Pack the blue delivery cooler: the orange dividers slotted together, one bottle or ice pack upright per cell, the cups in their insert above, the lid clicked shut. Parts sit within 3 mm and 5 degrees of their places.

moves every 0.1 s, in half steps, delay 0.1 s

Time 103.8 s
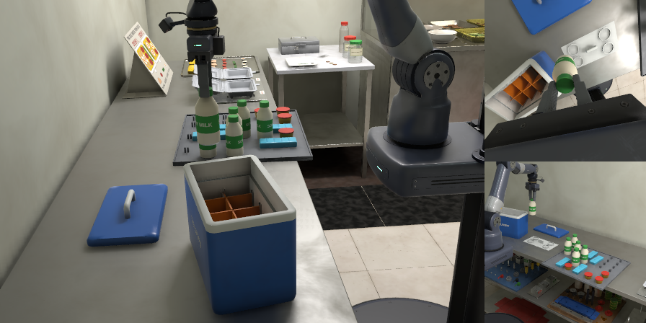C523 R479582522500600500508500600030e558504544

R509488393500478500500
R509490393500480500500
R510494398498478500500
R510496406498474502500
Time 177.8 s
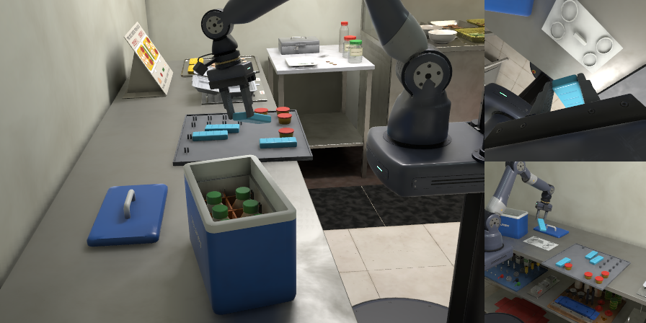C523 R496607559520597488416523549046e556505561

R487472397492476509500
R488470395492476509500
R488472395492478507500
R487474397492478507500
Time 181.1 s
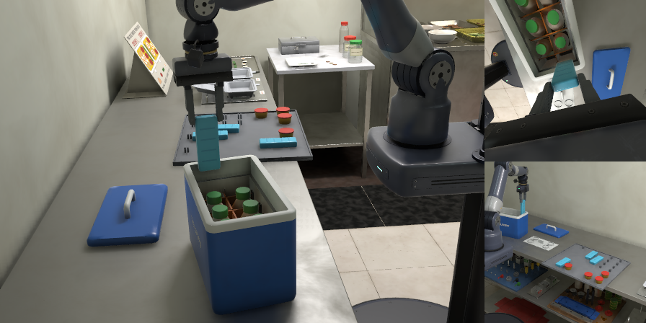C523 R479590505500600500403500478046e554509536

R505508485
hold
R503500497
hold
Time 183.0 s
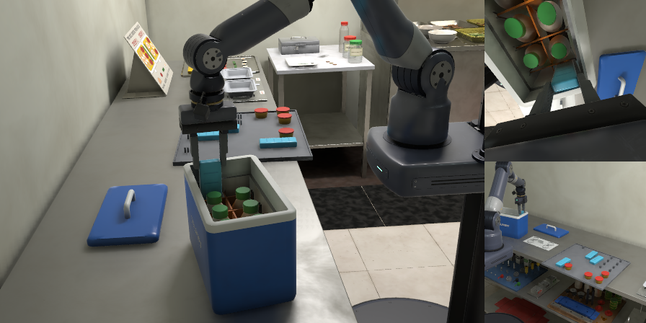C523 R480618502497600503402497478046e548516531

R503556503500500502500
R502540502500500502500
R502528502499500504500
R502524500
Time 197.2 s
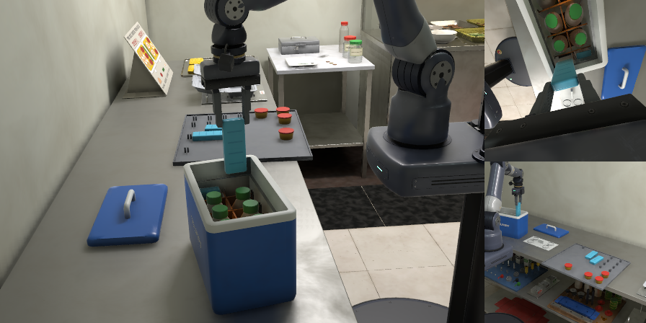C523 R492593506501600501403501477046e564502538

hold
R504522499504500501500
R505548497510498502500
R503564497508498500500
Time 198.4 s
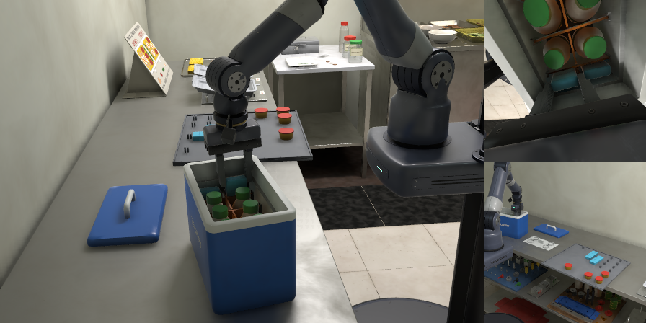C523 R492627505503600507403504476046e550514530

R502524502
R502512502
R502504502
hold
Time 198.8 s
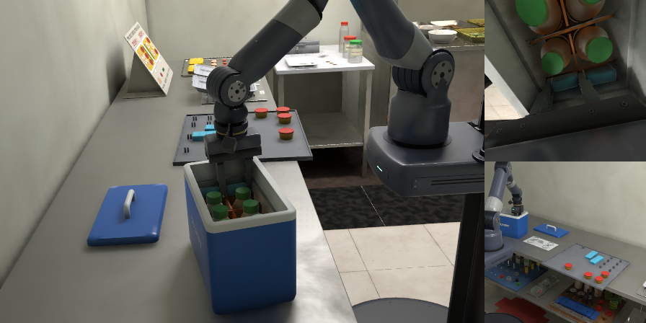C523 R493630505503600507403504476046e548516529

hold
R502498502
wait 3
R502500502500500500510
R502500502500500500504
hold
hold
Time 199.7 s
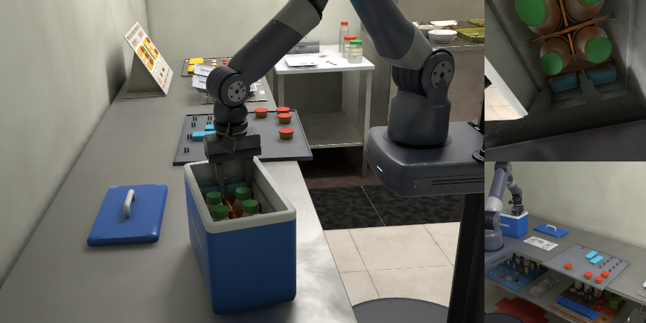C523 R492630505503600507403504476049e548516529

R503490503
R503466503
R503440503
R504426501
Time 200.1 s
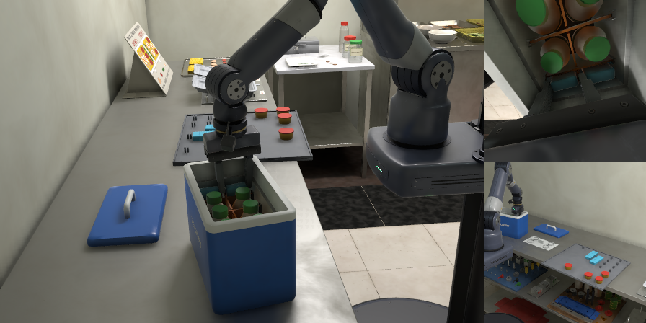C523 R492625505502600507403504476049e551513530

R503426505500504500500
R499432512499514504500
R498448530498522510500
R496468556497530514500
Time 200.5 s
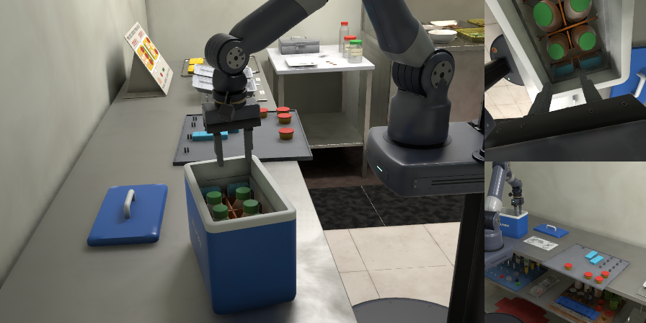C523 R492611506501600506401502483050e558507535

R495486579497534514500
R494504597497534514500
R493516607497532514500
R493522611497532514500
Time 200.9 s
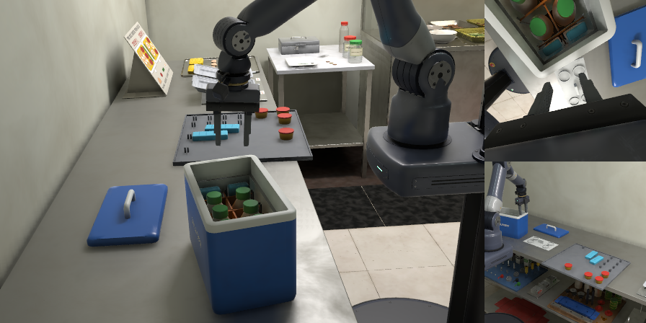C523 R491609524492600505401491507050e562502544

R495524609496530511500
R495524607496528511500
R493524607495528513500
R493526607493528513500
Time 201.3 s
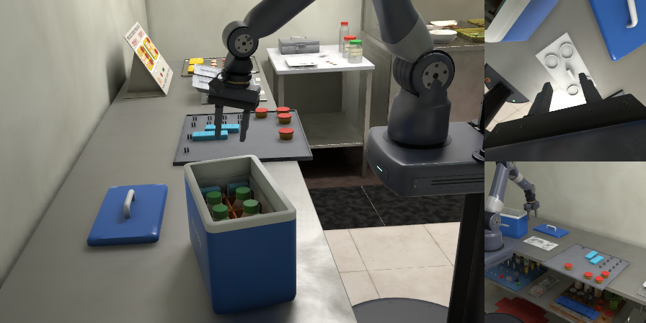C523 R489615547484599504406483530050e562501553

R495526609494528511500
R495526609494528511500
R493524609494528511500
R493526607492526510500
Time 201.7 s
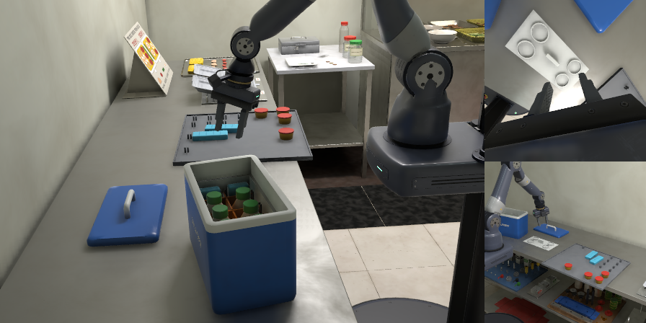C523 R488621571476597503416478550050e559503564

R495526607491526512500
R495526607491528512500
R495524607492528510500
R493524607490526510500
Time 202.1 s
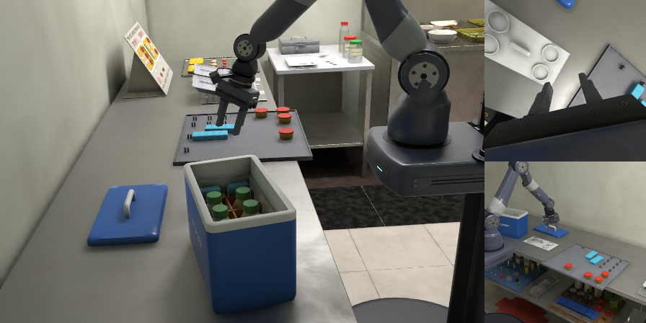C523 R486626594469595501430476567050e556507576

R493524607489526512500
R493524607489528512500
R496524605490526510500
R495526607488526510500
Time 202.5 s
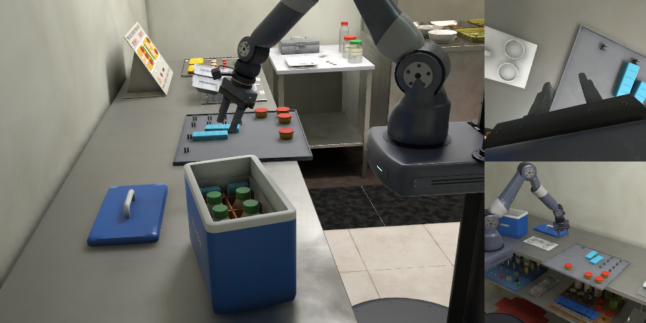C523 R485632617461592501447477582050e554514590

R495526607487526512500
R493524607487526512500
R494524605485526511500
R494526605483528513500
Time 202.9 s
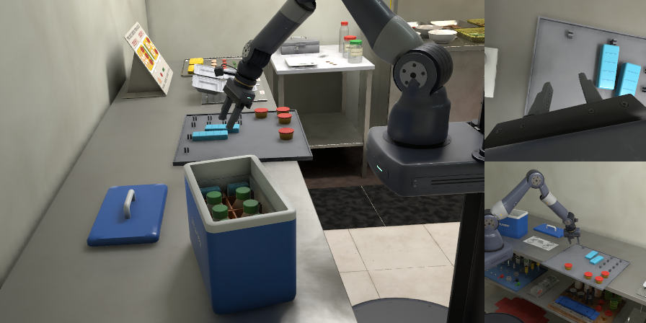C523 R483638640454589500466483592050e553524605

R496528597483530513500
R496526585483530513500
R496524565483528511500
R498518538484522509500
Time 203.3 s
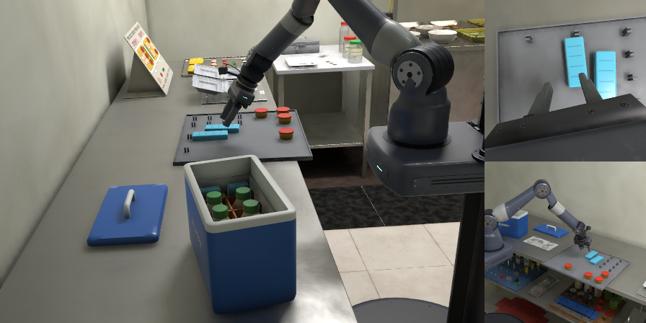C523 R482644660446584499488494599050e554536617

R499512516490514508500
R501504504495508505500
hold
hold
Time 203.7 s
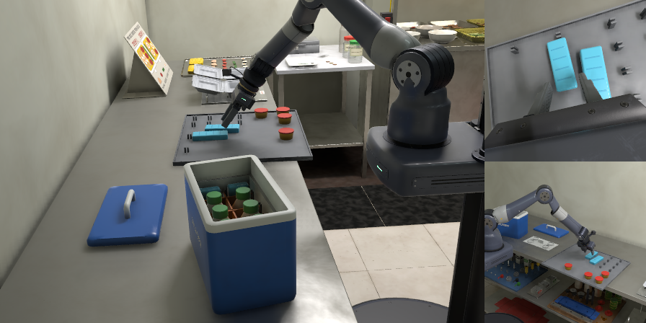C523 R482646664442582498497501600050e554538619

R500498498
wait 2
R499498496
hold
R501498496
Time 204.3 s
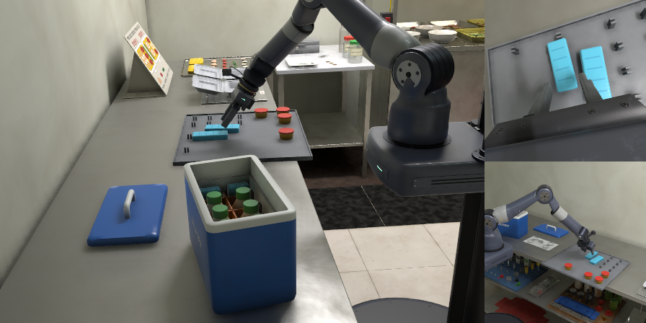C523 R481646664442582498497500600050e554538619

hold
hold
R503522497
R505542495500500498500
R503548497
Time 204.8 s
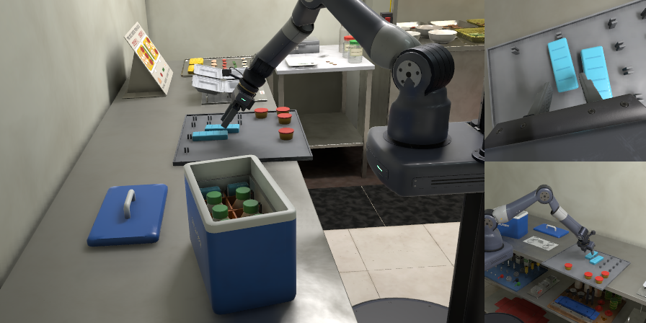C523 R482650663443582498497501600050e553541620

R500538498
R502524498
hold
hold
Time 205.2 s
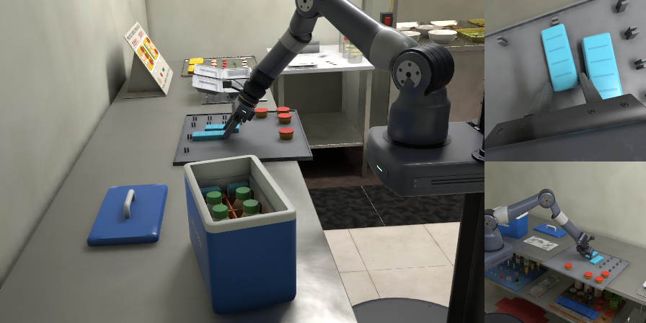C523 R482657663443582498497500600050e552545621

hold
hold
R500498498500500500494
hold
hold
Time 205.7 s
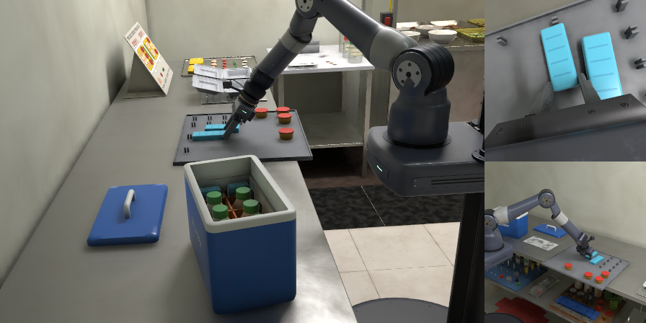C523 R482656663443582498497500600046e552545621

hold
R502494498502500500497
R502474492504496499500
R502452480507490497500
R503438449511482494500
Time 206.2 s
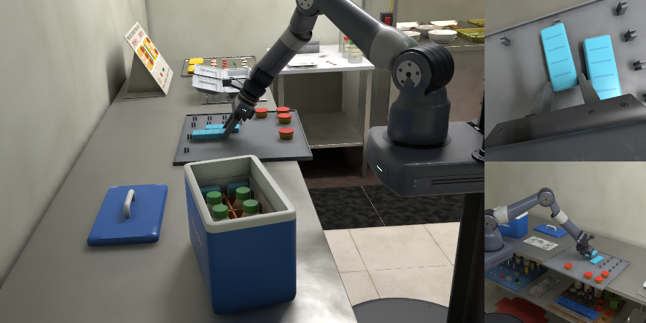C523 R482652661444583499494498600046e552540619

R503438419516476491500
R503440402517474489500
R504446403514476491500
R503450400514476491500
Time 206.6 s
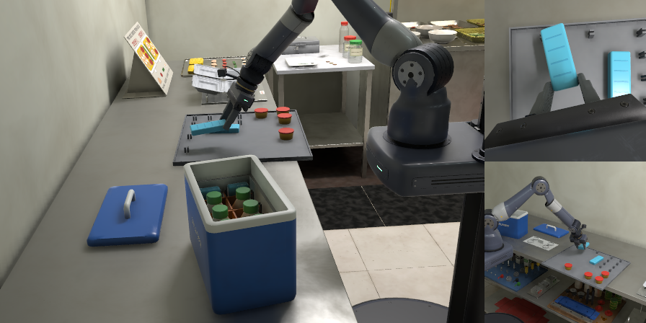C523 R483639642450587499476487596046e553524606

R503452398512476492500
R503452398510476492500
R503452398510478492500
R504454396510478492500
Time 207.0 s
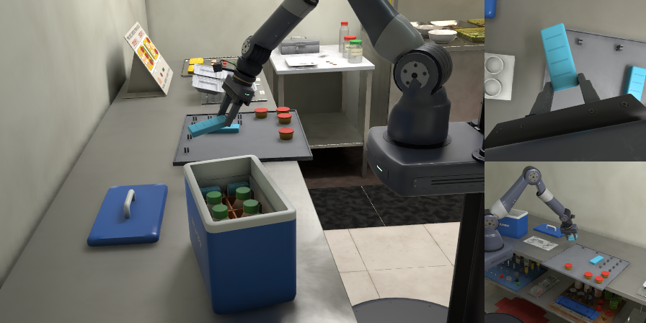C523 R483629621456590499459481589046e555513591

R504456396510478492500
R503456398510478492500
R503456398510478492500
R503456398508478491500
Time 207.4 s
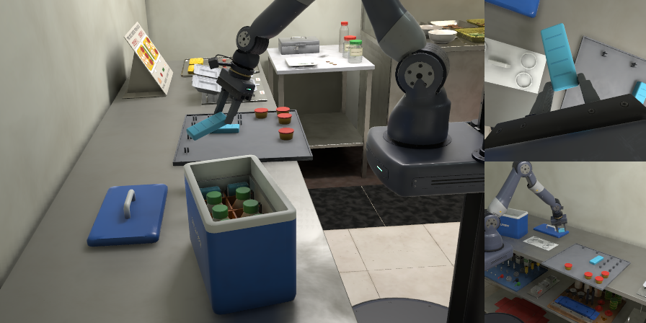C523 R484620599462593500443477579046e560504576

R501456398508478493500
R504458396508478493500
R504458395508478493500
R504458396506478493500
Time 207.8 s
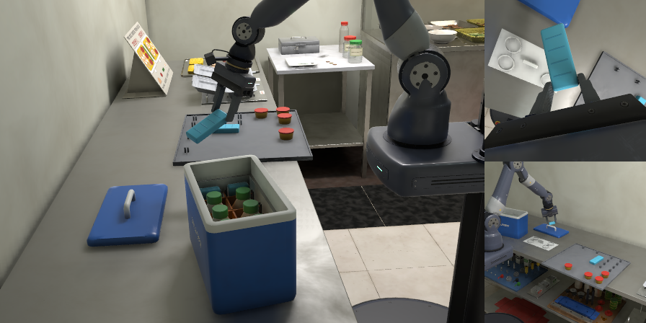C523 R484611576468595500430476567046e565499565

R503458398506478493500
R503458398506478491500
R503460398506478491500
R502458394506476493500
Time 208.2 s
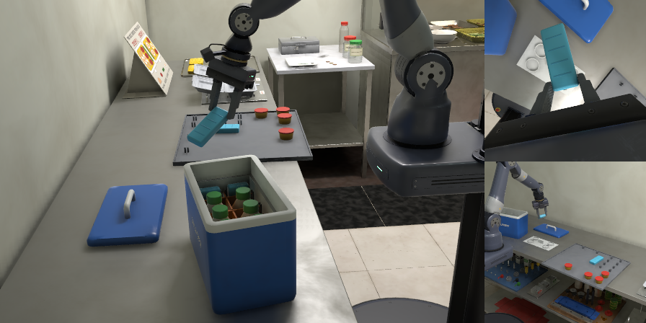C523 R484602554474597500418478553046e569497556

R502460394504476493500
R504462396504478493500
R504464396504478493500
R504464395504476493500
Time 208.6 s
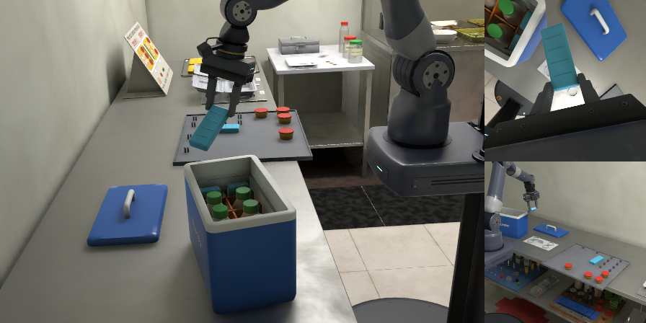C523 R485594531479598500409481538046e570497549

R504466395504474491500
R504468395504474491500
R505472393504474493500
R504474395502474492500
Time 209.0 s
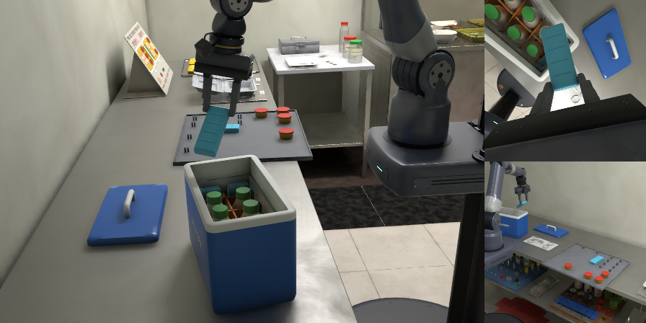C523 R485588508486599500403486519046e566500540

R504476395502472490500
R505484391502470490500
R505492391502470490500
R504510396500470490500
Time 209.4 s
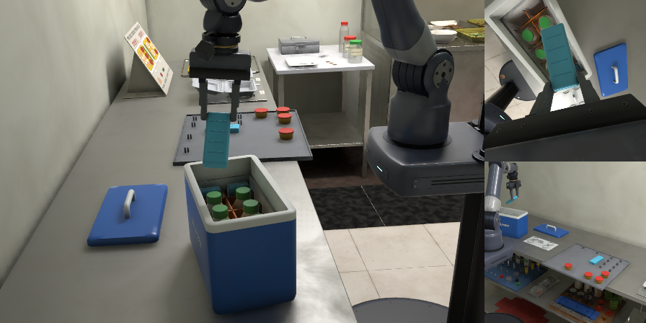C523 R486584484493600501400493497046e560507528

R504528405500468490500
R504542435500474492500
R502546470499482494500
R502528492
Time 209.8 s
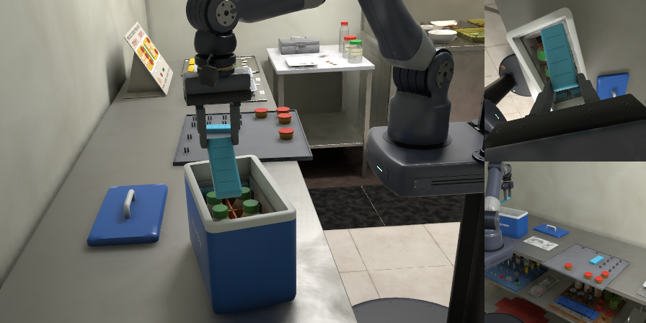C523 R486592469500600501402500478046e553517519

R502508500498498500500
R503498503
hold
R502500502
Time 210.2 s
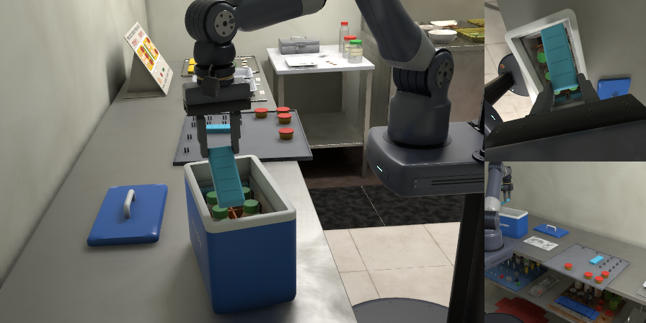C523 R486594469500600500403500477046e553517518

R504518501500500500500
R506538499502498500500
R508536491
R508520481502500500500
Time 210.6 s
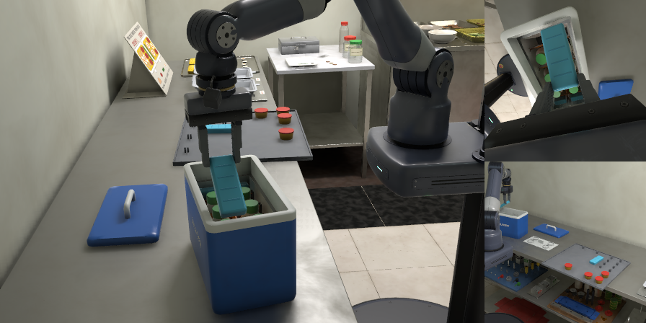C523 R487600468500600501403501476046e552519517

R510492472
R512468464
R513458460498500500500
R513462458496500499500
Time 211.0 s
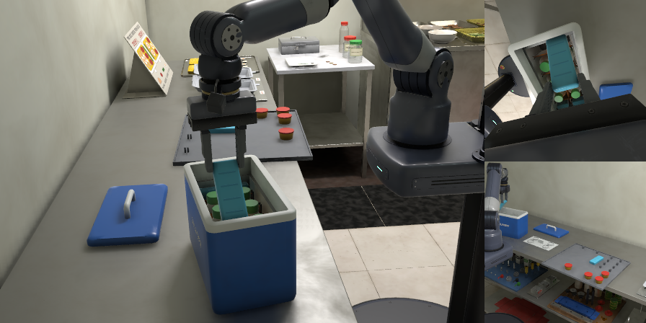C523 R489596460500600502403501477046e553521513

R514468454
R515472450
R514480452
R513486460496500499500
